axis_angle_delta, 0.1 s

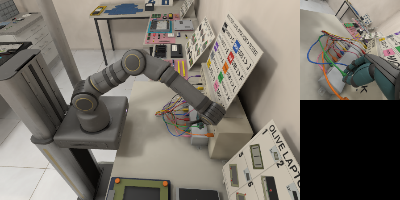R 535 -1 143, 4 0 -100, 0 100 0, 5, tips 13 30 104, 20 48 106, 6 48 105. Base. Camera 388 -532 776, -9 74 -67, 100 8 -5

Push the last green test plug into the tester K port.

position: 0.9 0.0 -0.6; rotation: 0.25 -0.92 -0.30 0.3; gripper: 0.0; thumb: 0.2 1.9 -0.8; index: -0.2 -1.1 -0.4; middle: -0.1 -0.9 -0.4
base: 0.0 0.0 0.0
